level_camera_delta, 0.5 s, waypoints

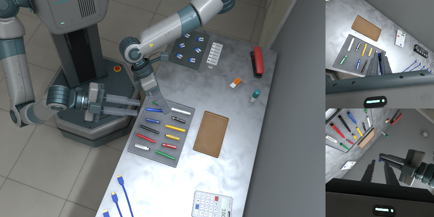R -40 1027 536, 97 26 2, 21 -83 51, 32. L 68 1046 544, 46 81 -37, 15 -48 -86, 11. Camera 1263, 5 89 46, 100 -6 0

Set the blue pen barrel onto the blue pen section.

R510502501500500500500 L498500500500500500495
